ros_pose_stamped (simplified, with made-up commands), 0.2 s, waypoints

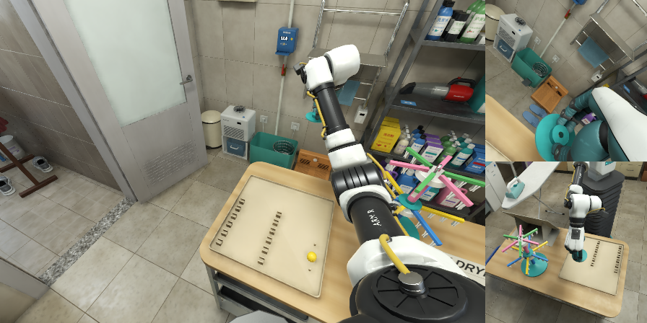R 511 -607 417, -1 0 -100, 70 -71 0, 22, tips 15 25 124, 24 62 126, 6 61 125, -10 43 56, -22 42 50. Base. Head -30 42. Camera 65 -48 790, 64 -37 -67, -50 -87 0
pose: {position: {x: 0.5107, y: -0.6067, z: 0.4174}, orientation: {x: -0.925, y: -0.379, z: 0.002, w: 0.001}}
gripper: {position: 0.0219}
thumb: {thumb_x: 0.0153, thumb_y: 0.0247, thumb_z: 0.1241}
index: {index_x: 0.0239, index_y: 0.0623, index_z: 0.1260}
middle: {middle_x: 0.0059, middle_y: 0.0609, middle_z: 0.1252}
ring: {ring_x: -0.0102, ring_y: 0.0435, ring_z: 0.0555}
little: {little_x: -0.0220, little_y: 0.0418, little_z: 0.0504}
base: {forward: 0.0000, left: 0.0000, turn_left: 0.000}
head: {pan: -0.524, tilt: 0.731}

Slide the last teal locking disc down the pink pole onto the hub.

pose: {position: {x: 0.5117, y: -0.6060, z: 0.4172}, orientation: {x: -0.925, y: -0.379, z: 0.002, w: 0.001}}
gripper: {position: 0.0073}
thumb: {thumb_x: 0.0176, thumb_y: 0.0424, thumb_z: 0.1192}
index: {index_x: 0.0227, index_y: 0.0510, index_z: 0.1227}
middle: {middle_x: 0.0056, middle_y: 0.0550, middle_z: 0.1220}
ring: {ring_x: -0.0103, ring_y: 0.0437, ring_z: 0.0553}
little: {little_x: -0.0216, little_y: 0.0418, little_z: 0.0504}
base: {forward: -0.0025, left: -0.0026, turn_left: -0.018}
